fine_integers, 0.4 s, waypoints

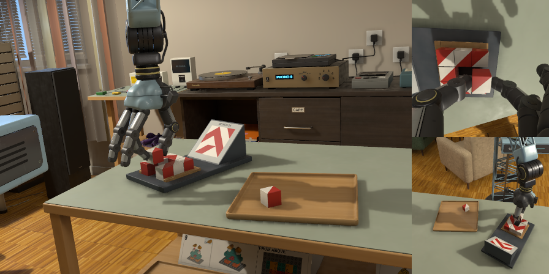R 660 -36 88, -3 2 -100, -86 51 4, 27, tips 0 -25 176, 30 100 173, 0 26 179, -30 100 174. Camera -309 -526 380, 91 33 -25, 32 -94 -9
66041,-3650,8793,15403,-27153,-509,2742,0,-2496,17625,3034,10030,17337,0,2575,17852,-3034,10035,17368

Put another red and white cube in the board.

66069,-3666,7937,15405,-27155,-507,1241,0,-1876,17451,3034,9997,17323,0,1569,17552,-3034,9996,17387
